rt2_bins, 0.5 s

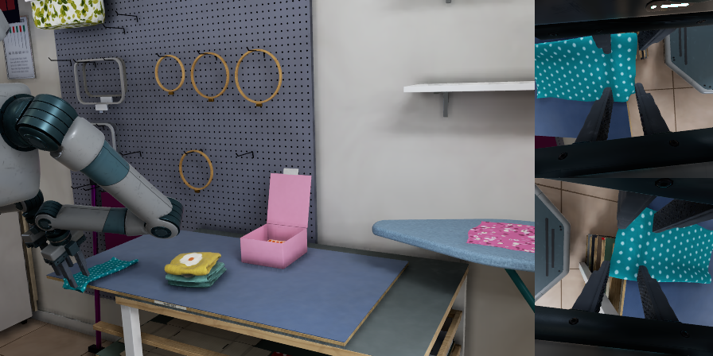R 325 38 40, 39 12 -91, 92 -2 39, 44. L 330 113 62, 28 -13 -95, -96 -2 -28, 35. Base. Camera -732 -1299 657, 84 50 -20, 50 -86 -4

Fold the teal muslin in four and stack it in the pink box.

0 128 129 117 129 127 130 168 128 128 128 128 128 128 185 128 128 128
